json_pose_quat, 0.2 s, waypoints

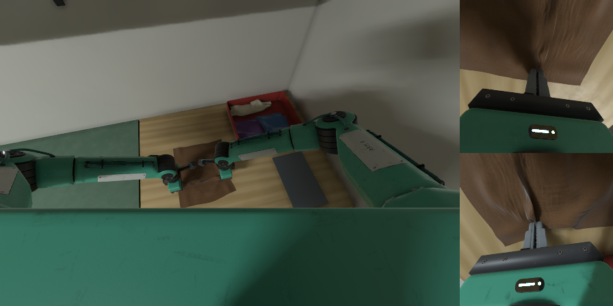R 459 29 14, 0 3 -100, 97 24 1, 3. L 406 229 14, 1 -2 -100, -97 -25 0, 2. Base. Head 0 60. Camera 121 1 816, 50 0 -87, 0 -100 0
{"right": {"position": [0.459, 0.029, 0.014], "rotation": [0.010, -0.618, -0.786, -0.011], "gripper": 0.003}, "left": {"position": [0.406, 0.229, 0.014], "rotation": [0.007, 0.790, -0.613, 0.010], "gripper": 0.002}, "base": [0.000, 0.000, 0.000], "head": [-0.001, 1.046]}

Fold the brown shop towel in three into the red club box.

{"right": {"position": [0.459, 0.028, 0.015], "rotation": [0.010, -0.618, -0.786, -0.009], "gripper": 0.002}, "left": {"rotation": [0.008, 0.790, -0.613, 0.010], "gripper": 0.001}, "head": [0.001, 1.046]}
